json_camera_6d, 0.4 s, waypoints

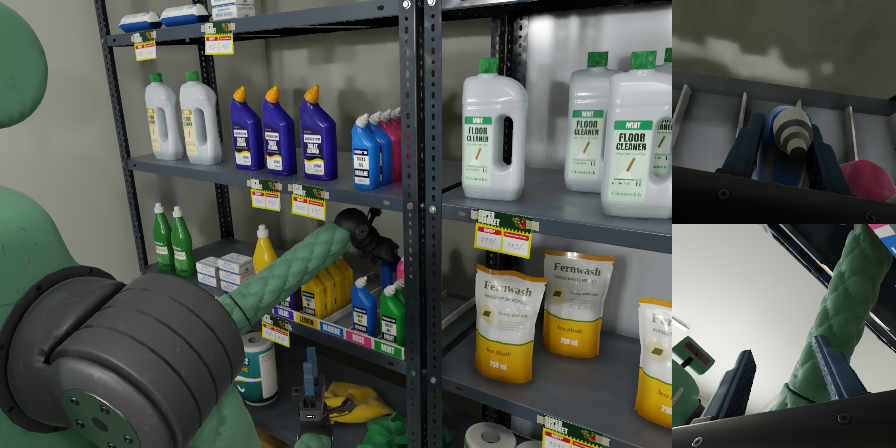R -58 303 1230, -5 -95 -30, 6 -30 95, 55. L 154 101 1487, 56 46 69, 70 17 -69, 37. Base. Camera 642, -6 -96 -29
{"right": {"position": [-0.058, 0.303, 1.230], "rotation": [0.997, -0.033, -0.070, 0.057, -0.299, 0.953], "gripper": 0.055}, "left": {"position": [0.154, 0.101, 1.487], "rotation": [0.439, -0.868, 0.229, 0.704, 0.174, -0.689], "gripper": 0.037}, "base": [0.000, 0.000, 0.000]}

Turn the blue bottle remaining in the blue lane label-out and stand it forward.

{"right": {"position": [-0.058, 0.303, 1.231], "rotation": [0.804, -0.214, 0.555, -0.592, -0.206, 0.779], "gripper": 0.055}, "left": {"position": [0.088, 0.123, 1.421], "rotation": [0.390, -0.905, 0.172, 0.699, 0.169, -0.694], "gripper": 0.027}, "base": [-0.001, 0.000, 0.000]}
